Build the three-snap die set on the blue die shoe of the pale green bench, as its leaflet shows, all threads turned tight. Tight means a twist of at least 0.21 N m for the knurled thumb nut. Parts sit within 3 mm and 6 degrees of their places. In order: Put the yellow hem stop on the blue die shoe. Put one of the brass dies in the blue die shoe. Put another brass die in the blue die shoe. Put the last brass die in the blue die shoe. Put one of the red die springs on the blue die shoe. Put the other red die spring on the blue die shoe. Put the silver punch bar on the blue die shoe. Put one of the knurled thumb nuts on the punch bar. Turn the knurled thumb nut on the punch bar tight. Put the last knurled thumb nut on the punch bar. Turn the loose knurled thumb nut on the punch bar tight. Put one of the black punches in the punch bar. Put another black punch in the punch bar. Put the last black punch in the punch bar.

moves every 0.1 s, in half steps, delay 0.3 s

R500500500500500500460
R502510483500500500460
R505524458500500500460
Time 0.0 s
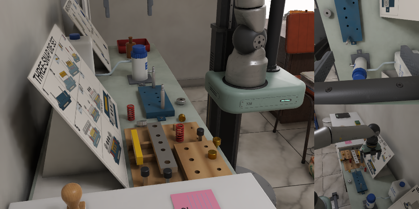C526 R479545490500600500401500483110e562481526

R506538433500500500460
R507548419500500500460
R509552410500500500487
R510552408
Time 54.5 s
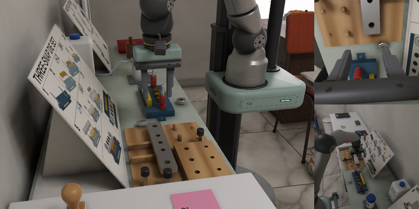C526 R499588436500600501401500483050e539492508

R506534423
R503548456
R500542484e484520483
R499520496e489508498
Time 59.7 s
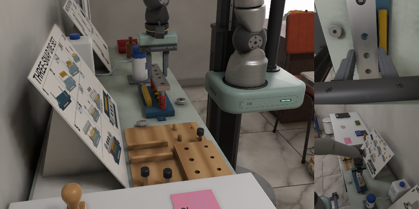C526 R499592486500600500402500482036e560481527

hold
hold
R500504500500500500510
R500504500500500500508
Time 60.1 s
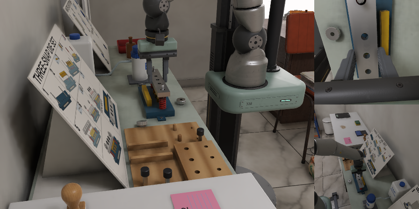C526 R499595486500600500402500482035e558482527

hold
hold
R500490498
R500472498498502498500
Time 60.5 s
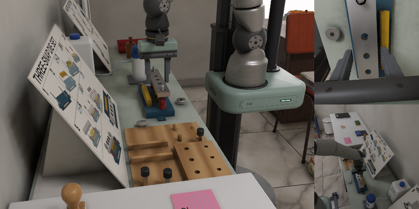C526 R499596486500600500402500482044e558482527

R496462480493508497500
R487462450489514494500
R479472423484518491500e465508498
R476486411482520492500
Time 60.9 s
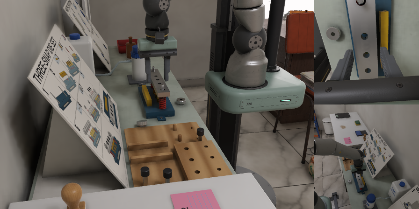C526 R499593486500600499402500483044e560481527

R474496409480522492500
R475502405478520493500
R474512409478520495500
R476528417481522496500
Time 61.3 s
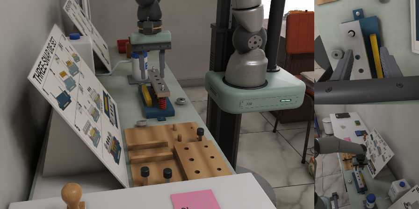C526 R494587469505599486400505497044e551484525

R482540438483518498500
R489548468485512499500
R495540489492508500500
hold
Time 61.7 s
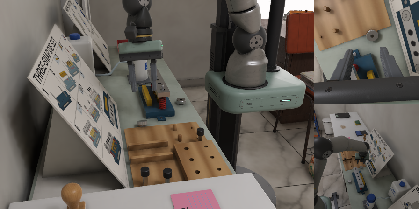C526 R489591450506596471401510512044e540489521

hold
hold
hold
R498538500498500500500
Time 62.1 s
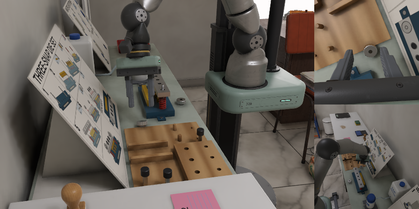C526 R488597447505594466402511516044e537490520

R498570500
R500564500498500500500
R502536502
R500520502
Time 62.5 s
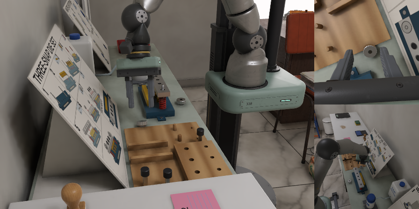C526 R488603447505594465402511516044e532493519

R498512500
R500506500
hold
hold
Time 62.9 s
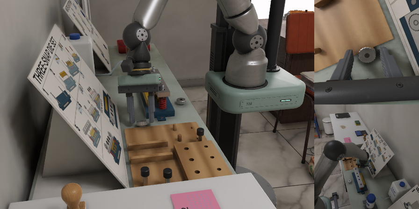C526 R488610447504593465402511516044e529495519

R500498500500500500460
R500500500500500500460
R500500500500500500460
R500500500500500500490
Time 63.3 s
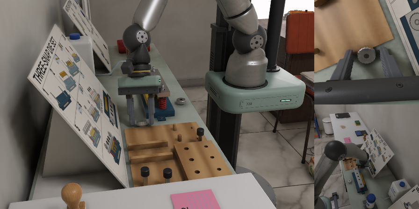C526 R488611447504594465402510516044e529495519

R500500500500500500490
R500500500500500500490
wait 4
R500482500
R500462500502498500500
R502444502506492501500
R503436505511484502500e530482506
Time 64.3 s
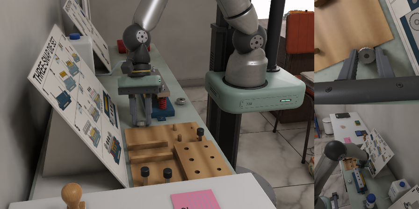C526 R488611447504593465402510516028e529495519

R506434511515478503500
R508436517517474504500
R517442521517474504500
R523448530516474507500
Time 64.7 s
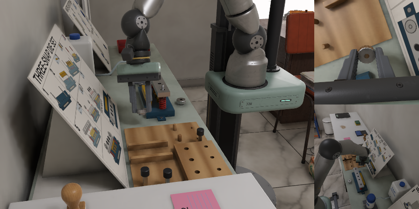C526 R488598448506595471401509508028e537490520

R531456538516474507500
R537468545516474507500
R540480551516474509500
R540492551516474509500
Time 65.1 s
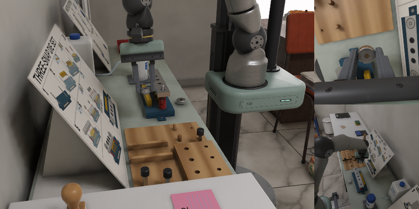C526 R491587453506598483400505491028e544487521

R531512538512480508500
R517528523509486504500
R506522511505492503500
hold
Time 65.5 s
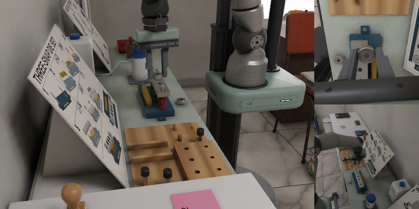C526 R501582465502600496405500470028e557482524

R500500500500500500500
R500500500
hold
R500504500
